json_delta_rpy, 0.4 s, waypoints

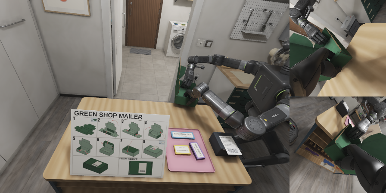R 556 -119 924, 22 4 -97, -16 99 0, 3, tips 15 48 124, 21 68 124, 4 66 125, -12 64 120, -27 66 109. L 545 118 924, 22 -2 -97, 11 99 0, 4, tips 15 -39 123, 21 -59 124, 5 -57 123, -12 -56 121, -27 -59 109. Base. Camera 753 979 1564, 10 -79 -61, -97 -21 10

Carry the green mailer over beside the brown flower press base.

{"right": {"position": {"x": 0.1, "y": 1.8, "z": 0.0}, "rotation": {"roll": 0.2, "pitch": 0.0, "yaw": -0.1}, "grip": 0.00, "thumb": {"thumb_x": 1.2, "thumb_y": 25.0, "thumb_z": -13.0}, "index": {"index_x": -0.3, "index_y": -15.0, "index_z": -4.9}, "middle": {"middle_x": -0.4, "middle_y": -6.2, "middle_z": -2.3}, "ring": {"ring_x": 0.2, "ring_y": -5.4, "ring_z": -1.8}, "little": {"little_x": 0.1, "little_y": -0.1, "little_z": 0.0}}, "left": {"position": {"x": 0.3, "y": 0.0, "z": 0.1}, "rotation": {"roll": -0.1, "pitch": -0.1, "yaw": 0.0}, "grip": 0.00, "thumb": {"thumb_x": 3.0, "thumb_y": -24.0, "thumb_z": -10.0}, "index": {"index_x": -1.4, "index_y": 13.7, "index_z": -6.1}, "middle": {"middle_x": -0.9, "middle_y": 12.0, "middle_z": -7.0}, "ring": {"ring_x": 0.0, "ring_y": 2.0, "ring_z": 0.0}, "little": {"little_x": 0.1, "little_y": -0.4, "little_z": 0.0}}, "base": {"forward": -55.2, "left": 99.9, "turn_left": -1.9}}
